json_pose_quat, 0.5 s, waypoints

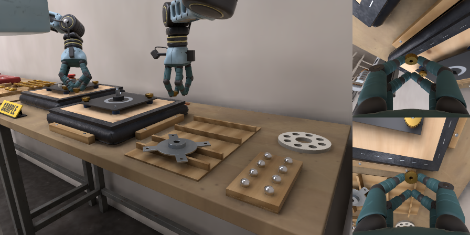R 438 -211 99, 2 0 -100, 99 17 1, 19, tips 19 -18 131, 19 18 131, -19 7 127, -19 -6 127. L 302 134 106, -29 -32 -90, 76 -65 -1, 19, tips 18 17 130, 19 -18 131, -19 -7 127, -19 6 127. Base. Camera -182 -669 255, 76 58 -30, 60 -80 -3
{"right": {"position": [0.438, -0.211, 0.099], "rotation": [0.008, 0.646, 0.763, 0.003], "gripper": 0.019, "thumb": [0.019, -0.018, 0.131], "index": [0.019, 0.018, 0.131], "middle": [-0.019, 0.007, 0.127], "ring": [-0.019, -0.006, 0.127]}, "left": {"position": [0.302, 0.134, 0.106], "rotation": [0.088, 0.886, 0.408, -0.204], "gripper": 0.019, "thumb": [0.018, 0.017, 0.130], "index": [0.019, -0.018, 0.131], "middle": [-0.019, -0.007, 0.127], "ring": [-0.019, 0.006, 0.127]}, "base": [0.000, 0.000, 0.000]}

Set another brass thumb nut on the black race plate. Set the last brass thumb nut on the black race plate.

{"right": {"position": [0.336, -0.135, 0.124], "rotation": [0.003, 0.271, 0.963, -0.001], "gripper": 0.005, "thumb": [0.019, -0.007, 0.127], "index": [0.019, 0.002, 0.125], "middle": [-0.019, 0.003, 0.125], "ring": [-0.019, -0.002, 0.125]}, "left": {"position": [0.395, 0.059, 0.130], "rotation": [0.159, 0.677, 0.702, -0.154], "gripper": 0.004, "thumb": [0.018, 0.007, 0.127], "index": [0.019, -0.001, 0.125], "middle": [-0.019, -0.003, 0.126], "ring": [-0.019, 0.002, 0.125]}}
